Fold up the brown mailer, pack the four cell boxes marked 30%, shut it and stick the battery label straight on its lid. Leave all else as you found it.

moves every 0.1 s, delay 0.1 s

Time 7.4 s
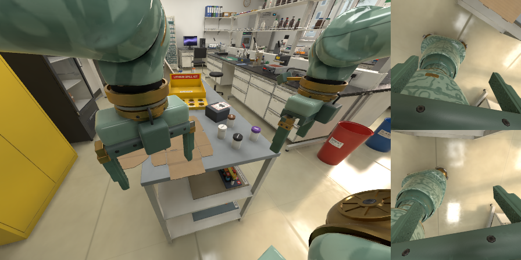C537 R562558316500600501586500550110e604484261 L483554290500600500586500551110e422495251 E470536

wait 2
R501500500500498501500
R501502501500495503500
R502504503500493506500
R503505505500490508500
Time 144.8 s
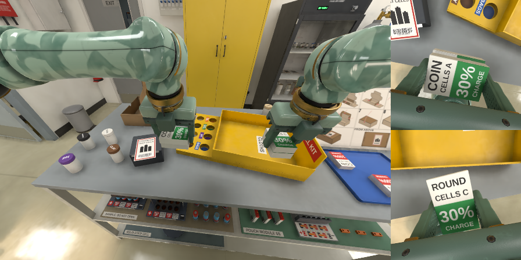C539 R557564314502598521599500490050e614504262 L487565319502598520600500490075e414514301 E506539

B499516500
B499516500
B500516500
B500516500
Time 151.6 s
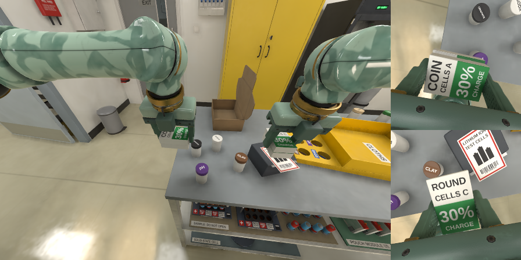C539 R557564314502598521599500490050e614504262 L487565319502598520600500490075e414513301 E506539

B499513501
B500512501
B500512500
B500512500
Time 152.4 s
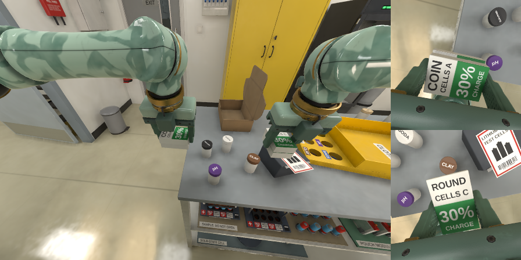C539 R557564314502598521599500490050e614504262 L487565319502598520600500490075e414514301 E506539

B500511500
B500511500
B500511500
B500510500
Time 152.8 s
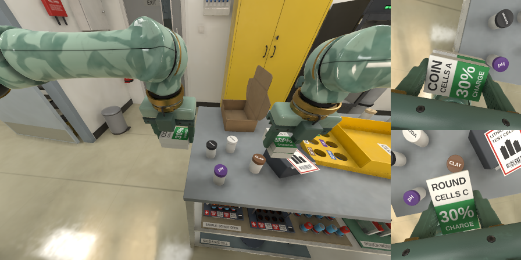C539 R557564314502598521599500490050e614504262 L487565319502598520600500490075e414514301 E506539

B499509500
B499509500
B500510500
B500510500
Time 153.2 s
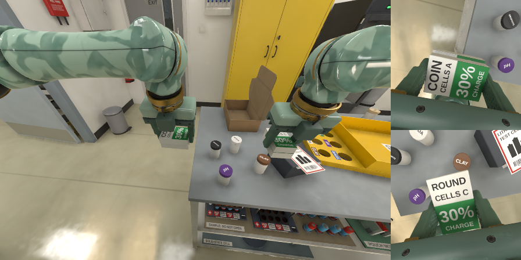C539 R557564314502598521599500490050e614504262 L487565319502598520600500490075e413513301 E506539

B500509500
B500508500
B500508500
B500508500
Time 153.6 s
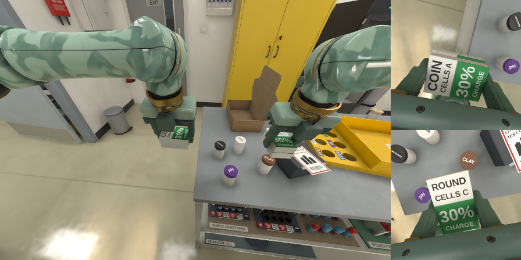C539 R557564314502598521599500490050e614504262 L487565319502598520600500490075e414513301 E506539

B500508500
B500507500
B500507500
B500507500
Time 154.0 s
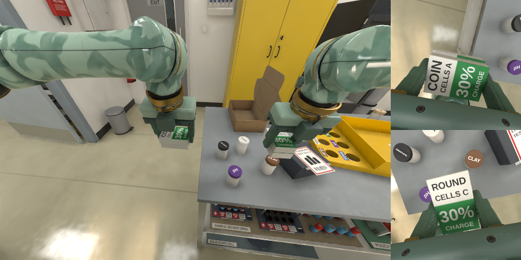C539 R557564314502598520599500490050e614504262 L487565319502598520600500490075e414513301 E506539

B500506500
B500506500
B500506500
B500506500
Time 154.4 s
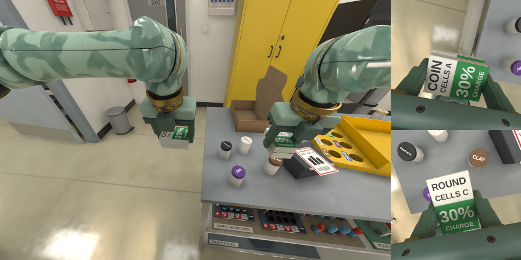C539 R557564314502598521599500490050e614504262 L487565319502598520600500490075e414513301 E506539

B500505500
B500505500
B500505500
B500505500
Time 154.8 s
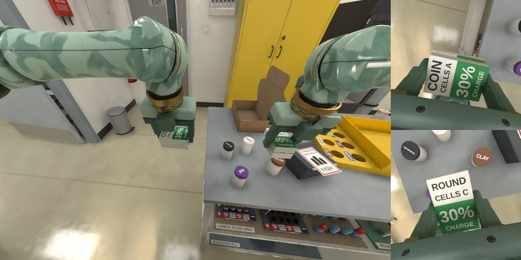C539 R557564314502598521599500490050e614504262 L487565319502598520600500490075e414513301 E506539

B500504500
B500504500
B499503500
B499503500
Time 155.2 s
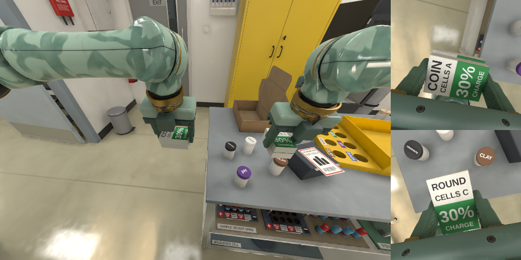C539 R557564314502598521599500490050e614504262 L487565319502598520600500490075e413513301 E506539

B500503500
B500503500
hold
B500502500
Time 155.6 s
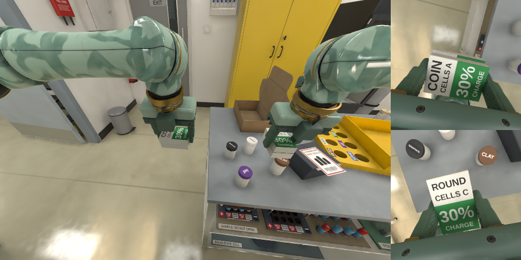C539 R557564314502598521599500490050e614504262 L487565319502598520600500490075e414513301 E506539

hold
B500502500
hold
hold
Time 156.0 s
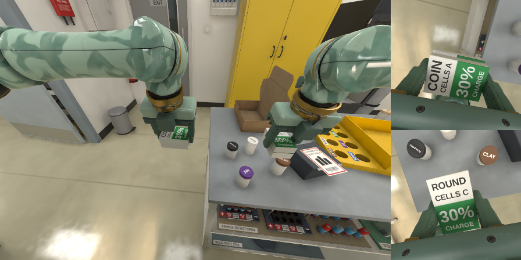C539 R557564314502598521599500490050e614504262 L487565319502598520600500490075e413513301 E506539

hold
hold
B501501500
B501502498
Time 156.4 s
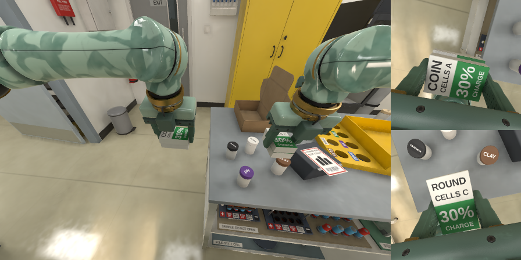C539 R557564314502598521599500490050e614504262 L487565319502598520600500490075e413513301 E506539

B501503497
B502505496
B503506495
B503506493
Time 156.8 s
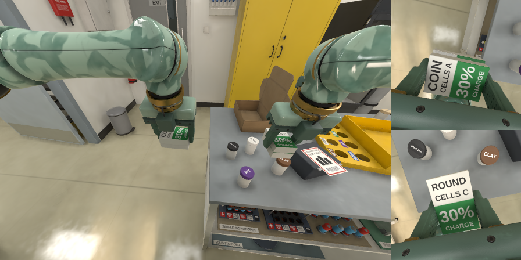C539 R557564314502598521599500490050e614504262 L487565319502598521600500490075e413514301 E506539

B503507493
B504508492
B505509492
B505509491
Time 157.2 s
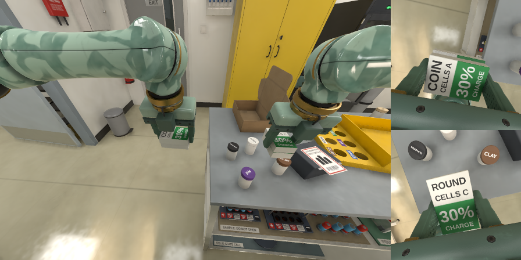C539 R557564314502598521599500490050e614504262 L487565319502598521600500490075e413514301 E506539

B504509491
B504509491
B504509491
B504509491
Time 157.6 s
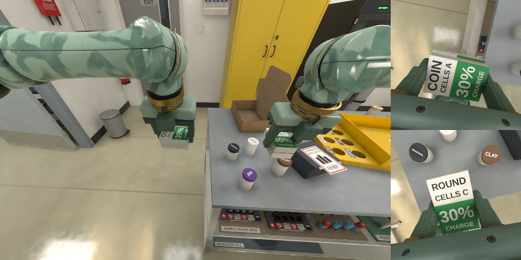C539 R557564314502598521599500490050e614504262 L487565319502598520600500490075e413514301 E506539

B504508492
B504507493
B503507493
B503506494
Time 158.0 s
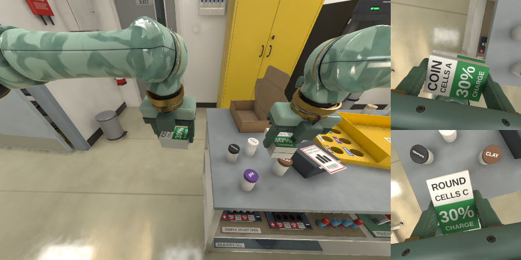C539 R557564314502598521599500490050e614504262 L487565319502598520600500490075e414513301 E506539

B502505495
B502504497
B501502498
hold
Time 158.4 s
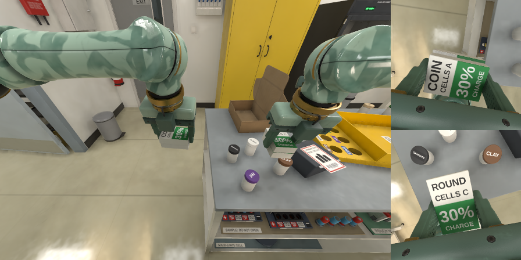C539 R557564314502598521599500490050e614504262 L487565319502598520600500490075e414513301 E506539

B500501499
B501502498
B502503497
B502503497
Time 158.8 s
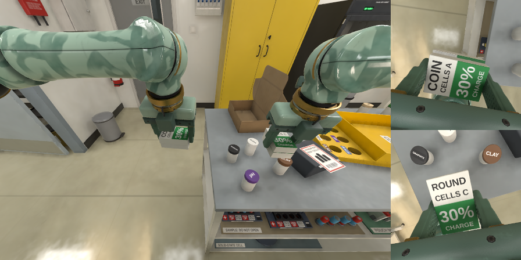C539 R557564314502598521599500490050e614504262 L487565319502598521600500490075e413514301 E506539

B502504496
B503506494
B503507493
B503508493
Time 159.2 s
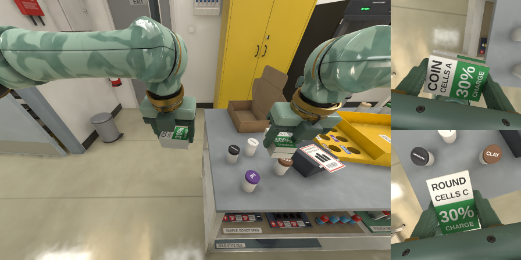C539 R557564314502598521599500490050e614504262 L487565319502598521600500490075e413514301 E506539

B504508492
B505509491
B504509491
B504509491
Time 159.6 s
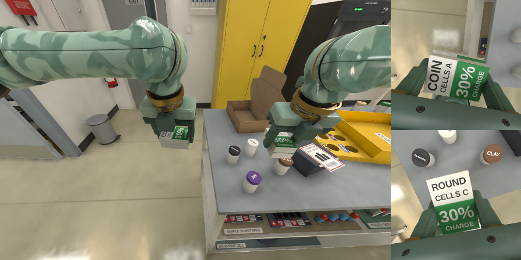C539 R557564314502598521599500490050e614504262 L487565319502598521600500490075e413514301 E506539

B505509491
B505509491
B504509491
B504508492
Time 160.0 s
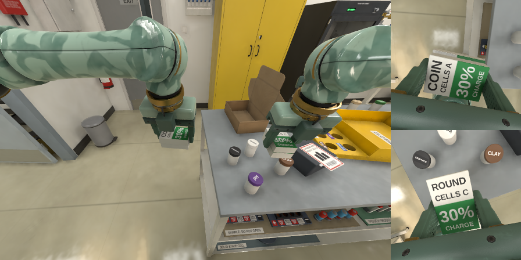C539 R557564314502598521599500490050e614504262 L487565319502598520600500490075e414513301 E506539

B503507493
B503507494
B503506494
B502505495
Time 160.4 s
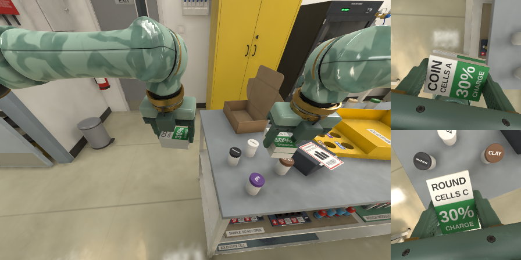C539 R557564314502598521599500490050e614504262 L487565319502598520600500490075e413514301 E506539

B502504496
hold
B501501499
hold
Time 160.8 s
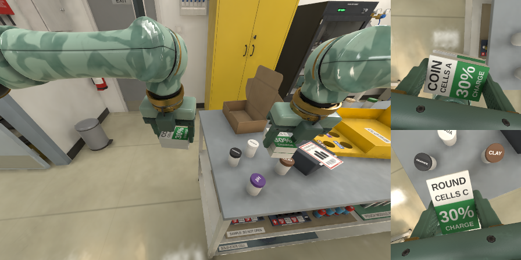C539 R557564314502598521599500490050e614504262 L487565319502598520600500490075e414513301 E506539

B500502498
B501503497
B502504496
B502504496
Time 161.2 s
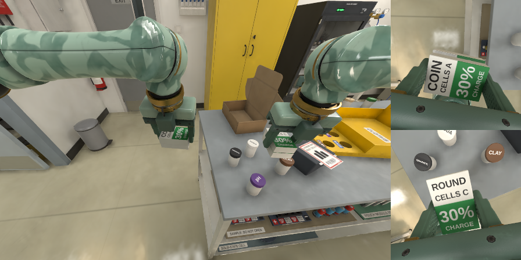C539 R557564314502598521599500490050e614504262 L487565319502598521600500490075e413514301 E506539

B503505495
B503507493
B504508492
B504508492
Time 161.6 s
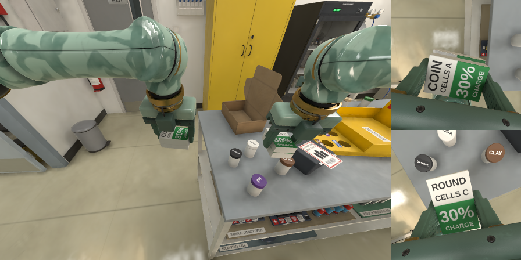C539 R557564314502598521599500490050e614504262 L487565319502598521600500490075e413513301 E506539

B504509492
B504509491
B505509490
B505509491
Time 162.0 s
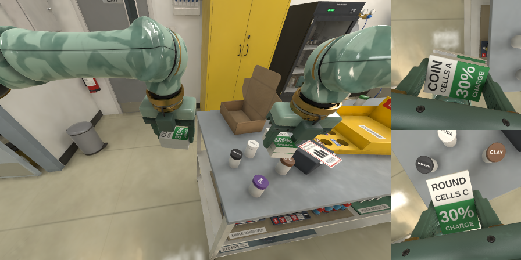C539 R557564314502598521599500490050e614504262 L487565319502598520600500490075e414514301 E506539

B504509491
B504509492
B504508492
B503507493
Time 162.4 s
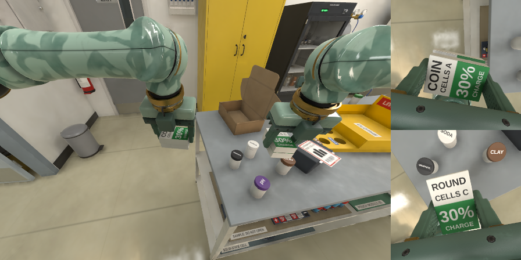C539 R557564314502598521599500490050e614504262 L487565319502598520600500490075e414513301 E506539

B503506494
B503505495
B502505496
B501504497
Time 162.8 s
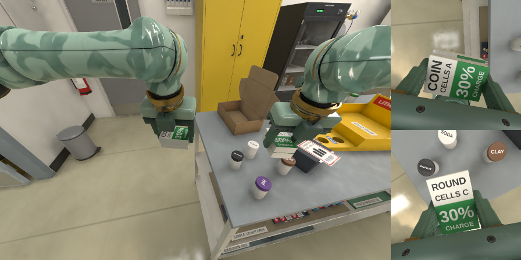C539 R557564314502598521599500490050e614504262 L487565319502598520600500490075e414513301 E506539

B501502498
hold
B500500499
B501501498
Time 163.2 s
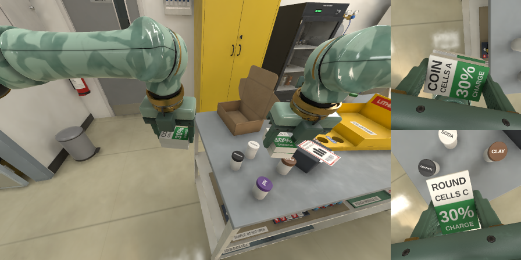C539 R557564314502598521599500490050e614504262 L487565319502598520600500490075e414513301 E506539

B502503497
B502505496
B502506495
B503506494
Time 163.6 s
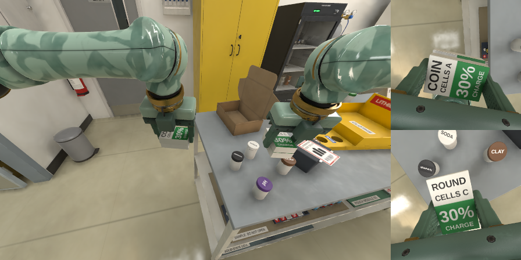C539 R557564314502598520599500490050e614504262 L487565319502598520600500490075e413513301 E506539

B503507493
B504508492
B504508491
B504509491
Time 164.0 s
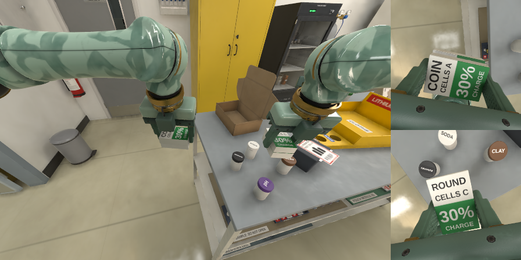C539 R557564314502598521599500490050e614504262 L487565319502598521600500490075e413514301 E506539

B504509491
B505509491
B505509491
B504509491
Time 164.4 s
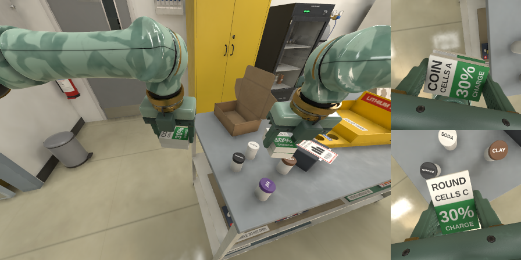C539 R557564314502598521599500490050e614504262 L487565319502598521600500490075e414513301 E506539

B504509492
B504508492
B504507493
B503507493
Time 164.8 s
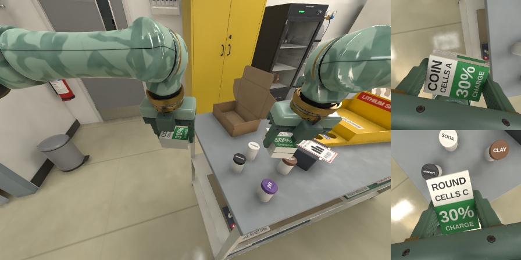C539 R557564314502598521599500490050e614504262 L487565319502598521600500490075e414514301 E506539

B503506494
B502505495
B502504497
B501502498
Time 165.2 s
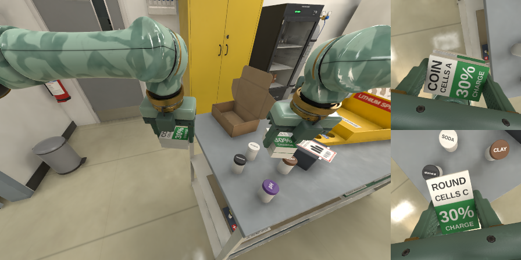C539 R557564314502598521599500490050e614504262 L487565319502598520600500490075e414513301 E506539

hold
B500501499
B501502498
B501502498
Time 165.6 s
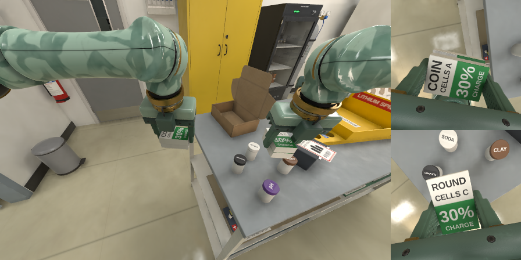C539 R557564314502598521599500490050e614504262 L487565319502598521600500490075e413514301 E506539

B502503497
B502505495
B503506494
B503507494
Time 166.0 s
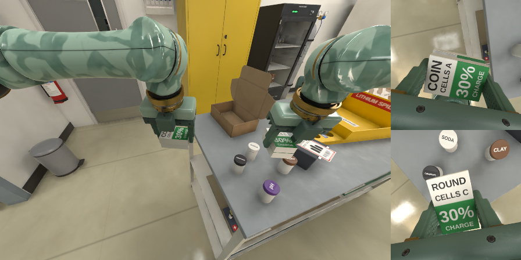C539 R557564314502598521599500490050e614504262 L487565319502598520600500490075e413514301 E506539

B504507493
B504508492
B504509491
B504509491
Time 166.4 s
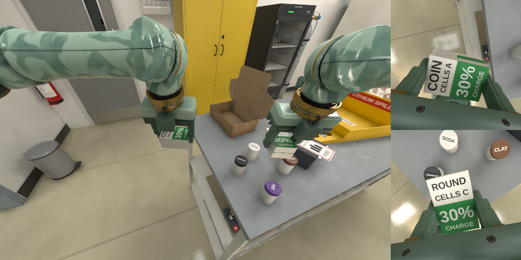C539 R557564314502598521599500490050e614504262 L487565319502598520600500490075e413513301 E506539

B504509491
B505509491
B505509491
B504509491
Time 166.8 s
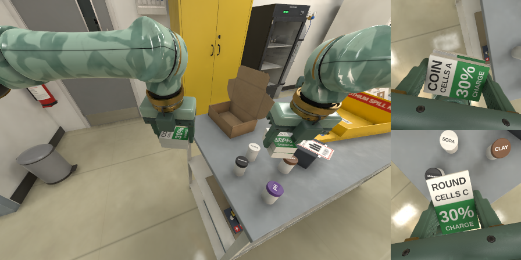C539 R557564314502598521599500490050e614504262 L487565319502598521600500490075e413514301 E506539

B504508492
B504508493
B503507493
B502506494
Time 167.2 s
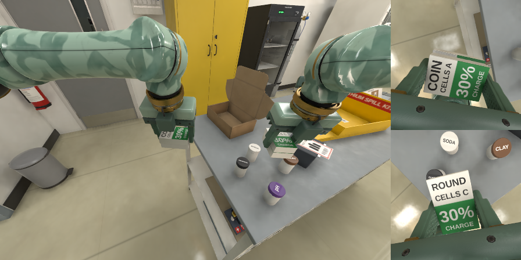C539 R557564314502598521599500490050e614504262 L487565319502598521600500490075e413514301 E506539

B502505495
B502504496
B502503497
hold
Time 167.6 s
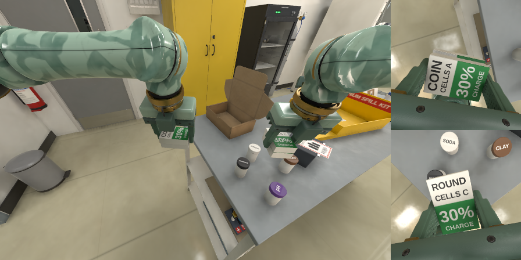C539 R557564314502598521599500490050e614504262 L487565319502598521600500490075e414513301 E506539

hold
B500501499
B501502498
B502503497
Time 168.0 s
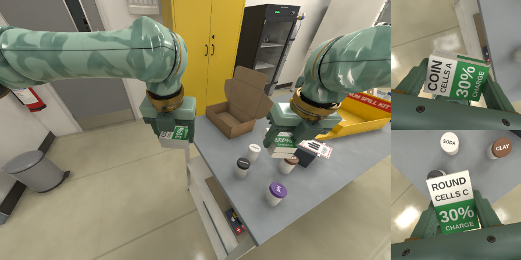C539 R557564314502598521599500490050e614504262 L487565319502598521600500490075e413514301 E506539

B502505495
B503506494
B503507493
B503507493
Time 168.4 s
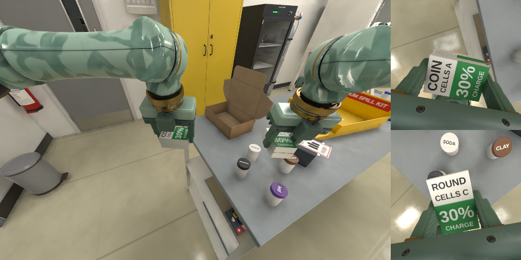C539 R557564314502598521599500490050e614504262 L487565319502598521600500490075e413514301 E506539

B504508492
B505509491
B504509491
B504509491
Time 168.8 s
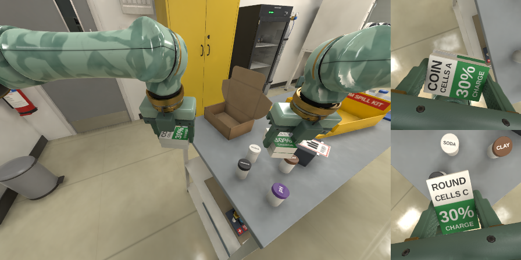C539 R557564314502598521599500490050e614504262 L487565319502598521600500490075e413513301 E506539

B505509491
B505509491
B504509492
B503508492
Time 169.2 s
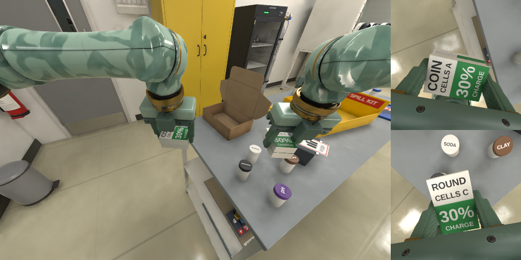C539 R557564314502598521599500490050e614504262 L487565319502598520600500490075e413513301 E506539

B503507493
B503507494
B503506494
B502504495
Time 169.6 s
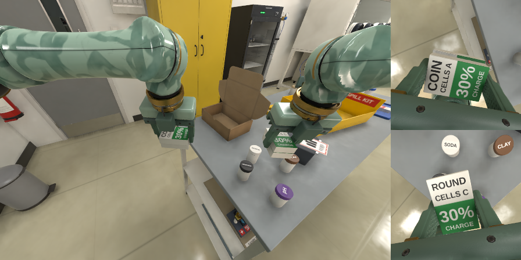C539 R557564314502598521599500490050e614504262 L487565319502598521600500490075e413514301 E506539

B502503497
hold
hold
B500501499
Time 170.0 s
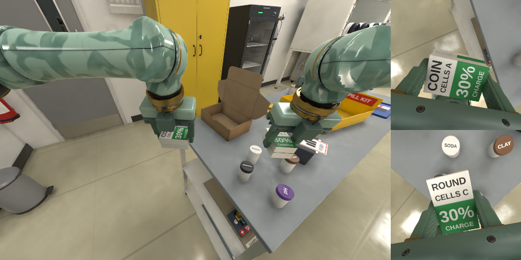C539 R557564314502598521599500490050e614504262 L487565319502598520600500490075e413513301 E506539

B501502498
B502503497
B502504496
B502506494
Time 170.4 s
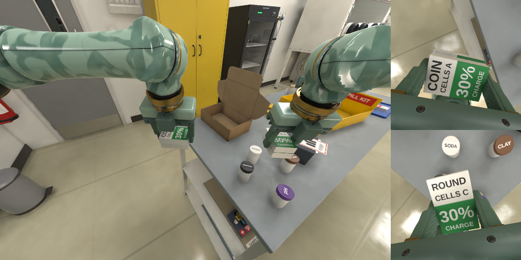C539 R557564314502598521599500490050e614504262 L487565319502598521600500490075e413514301 E506539

B503507493
B504507493
B504508493
B504508492
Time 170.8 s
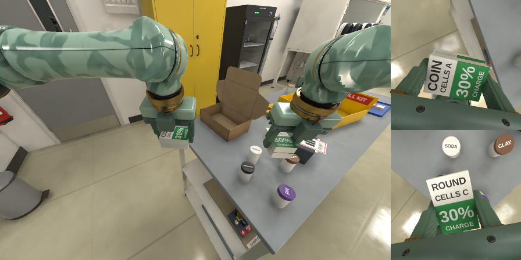C539 R557564314502598521599500490050e614504262 L487565319502598521600500490075e414514301 E506539

B504509491
B504509491
B504509491
B505509491
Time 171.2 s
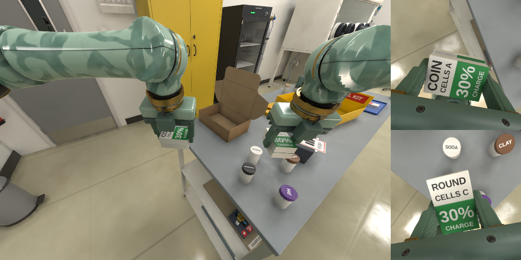C539 R557564314502598521599500490050e614504262 L487565319502598521600500490075e414513301 E506539

B505509491
B504508492
B503508493
B503507493
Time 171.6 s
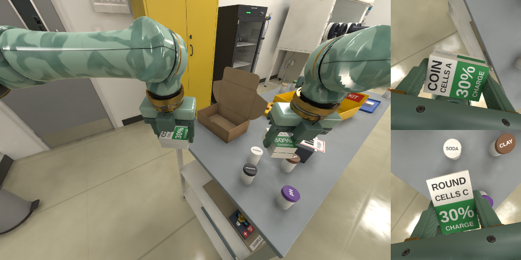C539 R557564314502598520599500490050e614504262 L487565319502598520600500490075e414513301 E506539

B503506494
B502505495
B502504496
hold
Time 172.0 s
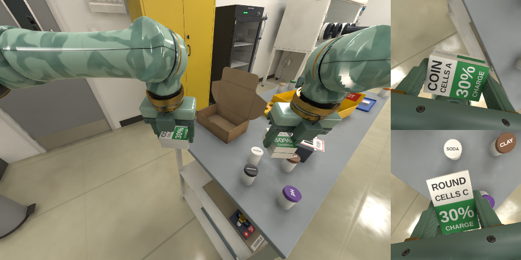C539 R557564314502598520599500490050e614504262 L487565319502598520600500490075e413513301 E506539

B501501499
hold
B500501498
B501503497
